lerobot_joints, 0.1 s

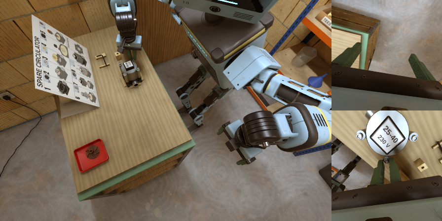R joints 141 38 -101 113 -71 86 14, 439 -148 145, 0 -1 -100, 86 -51 0, 13. L joints 59 114 -12 121 119 -98 23, 307 463 231, 0 0 -100, 0 100 0, 110. Torso joints 405. Base. Camera 589 470 838, -21 -36 -91, -89 46 3
{"right_j1.pos": 140.6, "right_j2.pos": 37.8, "right_j3.pos": -101.2, "right_j4.pos": 113.4, "right_j5.pos": -71.4, "right_j6.pos": 86.5, "right_j7.pos": 13.9, "right_grip.pos": 12, "left_j1.pos": 59.5, "left_j2.pos": 113.8, "left_j3.pos": -12.0, "left_j4.pos": 120.6, "left_j5.pos": 119.0, "left_j6.pos": -98.2, "left_j7.pos": 23.4, "left_grip.pos": 100, "t1.pos": 404.8, "forward.pos": 0.0, "left.pos": 0.0, "turn_left.pos": 0.0}

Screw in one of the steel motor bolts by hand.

{"right_j1.pos": 138.1, "right_j2.pos": 38.0, "right_j3.pos": -98.6, "right_j4.pos": 112.8, "right_j5.pos": -72.4, "right_j6.pos": 88.4, "right_j7.pos": -16.2, "right_grip.pos": 12, "left_j1.pos": 59.5, "left_j2.pos": 113.8, "left_j3.pos": -12.1, "left_j4.pos": 120.6, "left_j5.pos": 118.9, "left_j6.pos": -98.2, "left_j7.pos": 23.4, "left_grip.pos": 100, "t1.pos": 405.4, "forward.pos": 0.0, "left.pos": 0.0, "turn_left.pos": 0.0}
